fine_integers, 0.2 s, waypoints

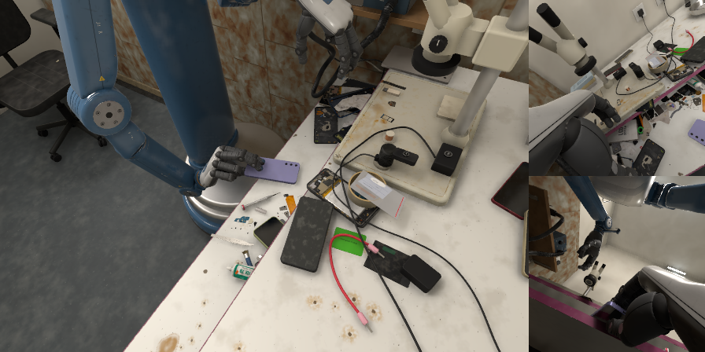R 328 -231 10, 95 31 0, 0 0 100, 4, tips 22 52 177, 34 77 179, 10 77 178, -15 61 80, -32 59 73. L 416 -4 257, 0 0 -100, -100 0 0, 96, tips 22 -8 177, 34 -125 178, 9 -125 178, -14 -57 94, -31 -55 85. Camera 739 -696 797, -38 46 -80, 83 54 -9
32760,-23129,965,10387,14405,14378,359,2191,5230,17654,3398,7711,17884,1015,7727,17779,-1473,6075,7996,-3155,5943,7269,41639,-427,25707,-22212,22215,43,9612,2178,-777,17692,3403,-12513,17813,903,-12526,17810,-1383,-5737,9383,-3060,-5543,8469

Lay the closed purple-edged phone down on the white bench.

32840,-23072,957,10386,14407,14367,585,2173,5186,17634,3299,7882,17906,1017,7904,17803,-1500,6101,7954,-3049,5856,7326,41648,-447,25699,-22210,22218,22,9593,2131,-739,17713,3395,-12490,17854,897,-12550,17812,-1385,-5666,9356,-3035,-5543,8480
